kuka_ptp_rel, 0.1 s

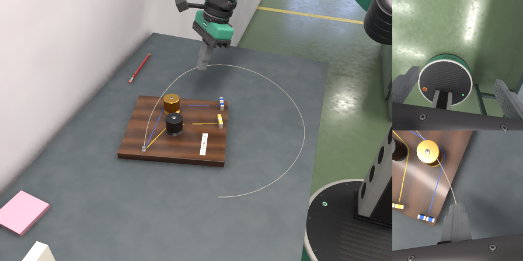R joints 61 146 -81 129 96 -56 31, 155 -657 108, 19 -19 -96, -71 -71 0, 0. L joints 115 11 -92 80 114 -97 70, 578 -28 287, 0 0 -100, 0 -100 0, 110. Torso joints 566. Camera 925 -415 603, -71 -24 -67, -32 95 1

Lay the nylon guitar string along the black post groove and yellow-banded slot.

R: PTP_REL {A1 -1.58, A2 -1.30, A3 0.87, A4 0.82, A5 0.71, A6 -1.37, A7 5.26}
